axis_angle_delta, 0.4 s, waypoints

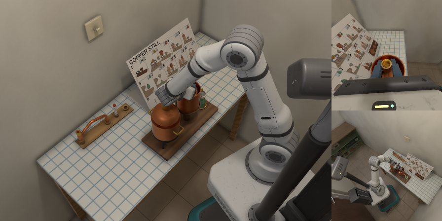R 490 67 250, 37 -73 -57, -89 -45 0, 25. Base. Camera -214 616 1258, 51 -31 -80, -52 -85 0

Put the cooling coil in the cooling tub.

position: 0.0 0.0 0.0; gripper: 4.0
base: 0.0 0.0 0.0
